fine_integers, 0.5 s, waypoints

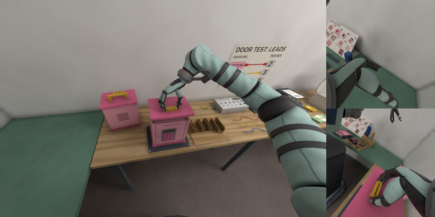R 495 -114 238, -25 -1 -97, 4 100 -2, 42, tips 10 12 104, 20 66 105, 6 67 105. L 363 440 410, 73 47 -50, 66 -67 33, 81, tips 13 10 103, 18 -89 104, 3 -89 105. Base. Head -10 32. Camera 172 -15 528, 73 -15 -67, -17 -98 3
49487,-11388,23803,-584,-28888,160,4195,1021,1159,10430,2032,6570,10508,598,6659,10533,36316,44046,41030,-23457,-12333,-15170,8060,1269,1027,10333,1784,-8897,10429,340,-8945,10526,0,0,0,-1744,5570

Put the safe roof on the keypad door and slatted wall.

49542,-11277,23242,-655,-28910,149,2766,1292,3945,9744,1884,5157,10239,523,5171,10119,36280,44008,41057,-23449,-12330,-15180,8060,1268,1025,10334,1784,-8896,10429,340,-8945,10527,-17,97,2,-1738,5574
